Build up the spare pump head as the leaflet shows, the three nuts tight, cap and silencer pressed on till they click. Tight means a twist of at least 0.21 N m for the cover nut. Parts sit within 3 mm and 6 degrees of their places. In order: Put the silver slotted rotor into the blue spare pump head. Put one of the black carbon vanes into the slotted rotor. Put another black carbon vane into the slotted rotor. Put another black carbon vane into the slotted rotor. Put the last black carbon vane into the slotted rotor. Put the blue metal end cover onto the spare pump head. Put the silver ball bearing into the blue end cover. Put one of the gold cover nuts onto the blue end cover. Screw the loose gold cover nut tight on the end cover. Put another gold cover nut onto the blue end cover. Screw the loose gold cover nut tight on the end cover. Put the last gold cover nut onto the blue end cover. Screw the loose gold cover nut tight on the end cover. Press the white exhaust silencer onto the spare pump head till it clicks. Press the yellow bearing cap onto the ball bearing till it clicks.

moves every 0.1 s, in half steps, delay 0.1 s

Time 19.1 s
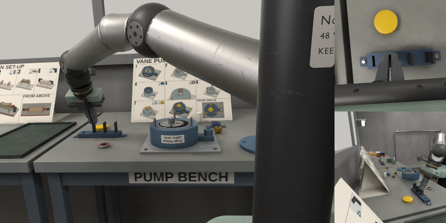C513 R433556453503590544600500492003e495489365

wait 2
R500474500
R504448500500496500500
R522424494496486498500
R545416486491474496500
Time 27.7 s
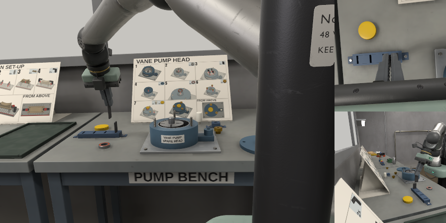C513 R454537450503590544600500493003e509462353

R611484473
R611490473
R612492471
R607496471
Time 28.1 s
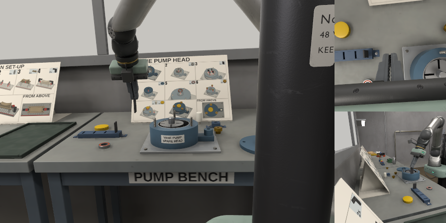C513 R479534444503590544600500493003e523447345

R602500474
R590508477
R571518480
R541526489
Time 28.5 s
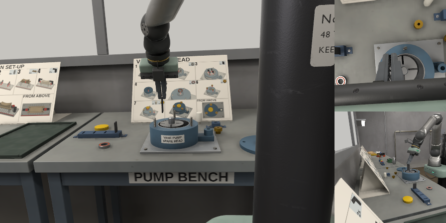C513 R500535438503590544600500493003e534441339

R512528497
R500518500
hold
R500500500
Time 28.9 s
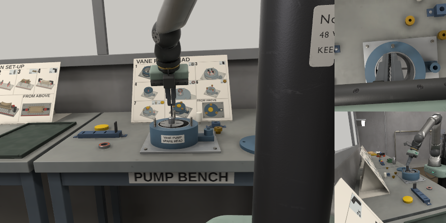C513 R503539437503590544600500492003e534441340

hold
hold
R500506500
R500512500
R500512500
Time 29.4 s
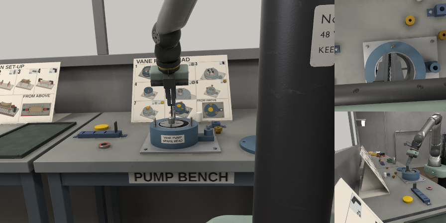C513 R503540437503590544600500492003e533442341

R500510500
R500506500
hold
hold
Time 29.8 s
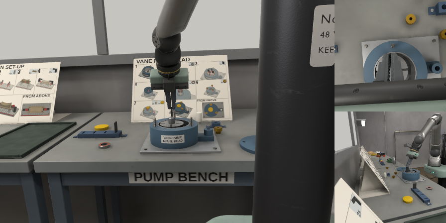C513 R503542437503590544600500492003e532442341

R500522500
R500544500
R500548500
R500536500
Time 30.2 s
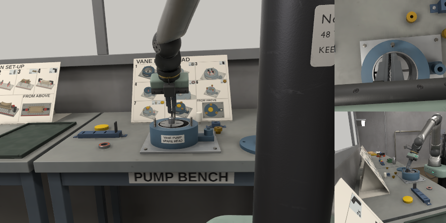C513 R503548437503590544600500492003e530444343

R500520500
hold
hold
R500500500500500500510
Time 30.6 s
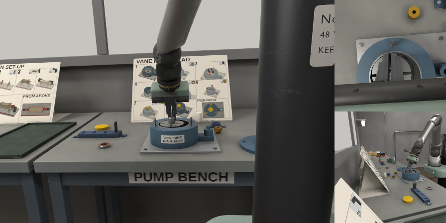C513 R503552437503590544600500492003e529445344

R500500500
hold
hold
hold
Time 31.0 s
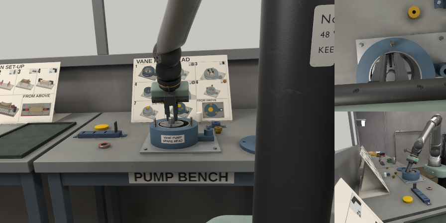C513 R503552437503590544600500492013e529445344

hold
R488478503
R470458509500500500508
R436464519
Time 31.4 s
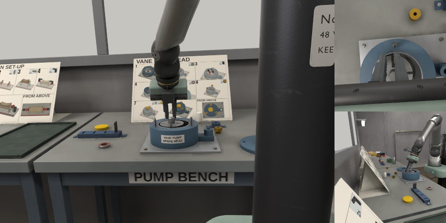C513 R500547438503590544600500492015e529444344

R401482528
R384494534
R384498534
R386500534
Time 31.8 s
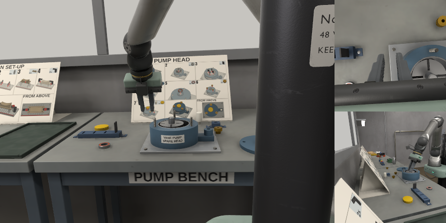C513 R477544445504590543600500492021e517453350

R388504533
R403512529502500501500
R423522524
R455530514
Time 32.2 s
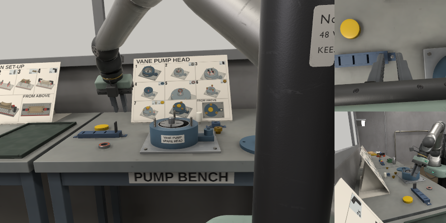C513 R455547451504590544600500492021e505467357

R485530505
R497516501
R500508500
hold
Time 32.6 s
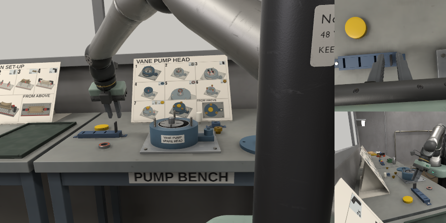C513 R453551452504590544600500492021e503470358

hold
R500510500
R500520500
R500520500
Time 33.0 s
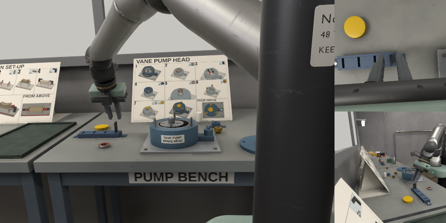C513 R453553452503590544600500492021e503471358

R500514500
R500508500
R500504500
hold
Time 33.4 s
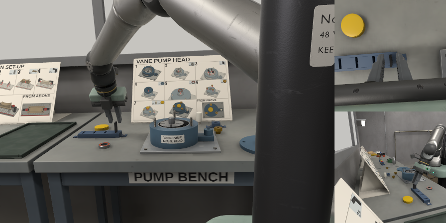C513 R453555452503590544600500492021e502471358

R500502500500500500479
hold
hold
hold
hold
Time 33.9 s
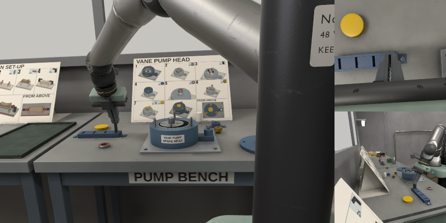C513 R453556452503590544600500492003e502471359

hold
R502476501
R508452497498492499500
R533444484491466496500
R561452469483438493500
